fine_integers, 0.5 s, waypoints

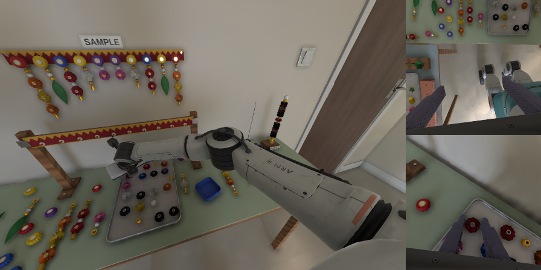R 675 86 26, 55 20 -81, 34 -94 0, 36. L 260 267 378, 0 0 -100, 0 -100 0, 128. Head -26 33. Camera 150 -38 511, 75 -36 -55, -43 -90 0
67515,8559,2573,-28472,-5003,-9214,3630,26019,26712,37782,31414,1,-1,12800,-4457,5828

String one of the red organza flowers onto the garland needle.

67334,8530,3839,-28463,-4995,-9244,3167,26020,26710,37782,31415,34,-1,12800,-4434,5827
